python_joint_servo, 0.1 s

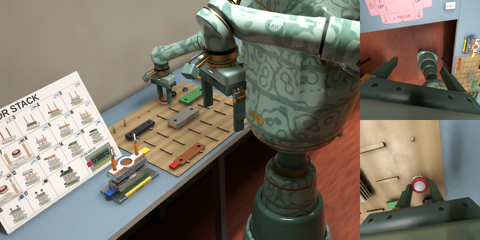R joints -21 47 27 58 80 -81 -42, 147 -680 21, -1 0 -100, 35 -94 0, 41. L joints 132 47 -110 99 158 -119 89, 427 254 527, 0 0 -100, 0 -100 0, 110. Torso joints 473. Base. Camera 880 987 1068, -36 -76 -54, -88 47 -8
right.servo_j([-0.362, 0.818, 0.473, 1.010, 1.389, -1.416, -0.730])
right.gripper.move(0.041)
left.servo_j([2.308, 0.820, -1.922, 1.724, 2.757, -2.071, 1.549])
left.gripper.move(0.110)
torso.move(0.473)
base.move(0.000, 0.000, 0.000)

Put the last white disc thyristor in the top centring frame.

right.servo_j([-0.438, 0.821, 0.492, 1.184, 1.410, -1.484, -0.578])
right.gripper.move(0.031)
left.servo_j([2.308, 0.822, -1.922, 1.725, 2.756, -2.071, 1.548])
